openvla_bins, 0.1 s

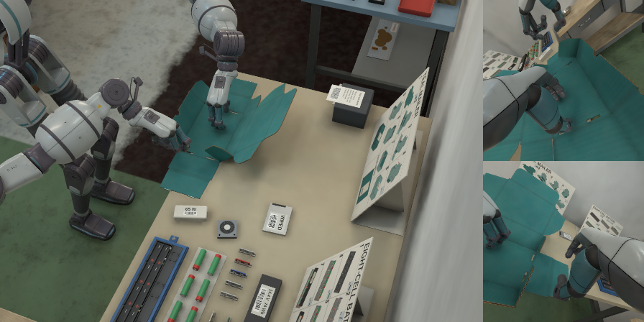R -209 -38 1839, 25 66 71, 83 23 -50, 29, tips 24 24 133, 25 92 135, 9 55 93. L -65 -152 2026, 13 65 75, 29 -75 60, 56, tips 21 -19 153, 30 -96 155, 6 -97 155. Base. Camera 2352, -3 -61 -79

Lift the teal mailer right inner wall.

120 132 124 126 136 127 62 128 128 128 128 128 128 128 128 128 128 128 128 128 128 128 123 129 128 128 128 128 128 128 128 128 128 128 128
